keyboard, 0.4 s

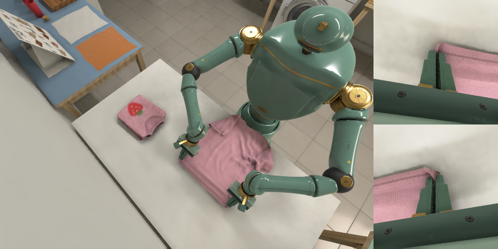R -44 921 240, -35 86 -36, -71 0 70, 3. L 182 922 17, -37 86 -35, -70 -2 71, 3. Base. Camera 948, -2 91 42, 100 2 0

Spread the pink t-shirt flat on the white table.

R> a20 r2 s21 x2 L> a22 r2 s20 x1
